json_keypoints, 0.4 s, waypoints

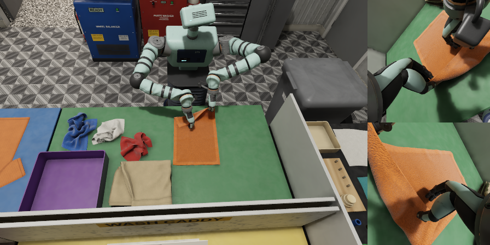R 525 -32 828, -26 -10 -96, 89 36 -28, 39, tips 13 13 104, 18 65 105, 3 65 105. L 468 94 896, -21 -2 -98, -97 -9 21, 0, tips 13 -33 103, 18 -45 104, 4 -46 104. Base. Camera 1321 -165 1953, -58 7 -81, 6 100 5
{"right": {"points": [556.5, -19.2, 942.7, 498.9, -42.3, 835.8, 551.7, -21.0, 819.2], "thumb": [12.6, 13.2, 104.2], "index": [17.6, 64.8, 105.5], "middle": [3.4, 65.5, 105.3]}, "left": {"points": [493.8, 96.2, 1013.0, 458.5, 93.1, 897.9, 478.2, 94.9, 893.6], "thumb": [13.2, -32.6, 102.8], "index": [17.5, -45.4, 104.0], "middle": [3.7, -45.5, 104.3]}, "base": [0.0, 0.0, 0.000]}

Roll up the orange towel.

{"right": {"points": [555.9, -19.8, 938.0, 499.3, -42.5, 831.5, 545.2, -23.9, 815.8], "thumb": [12.7, 18.2, 103.7], "index": [17.6, 59.7, 105.0], "middle": [3.4, 61.9, 104.8]}, "left": {"points": [493.9, 96.1, 1013.0, 458.7, 93.0, 897.9, 478.1, 94.7, 893.6], "thumb": [13.9, -38.3, 100.7], "index": [17.2, -41.3, 102.4], "middle": [3.7, -45.2, 103.3]}, "base": [-0.1, -0.1, 0.000]}
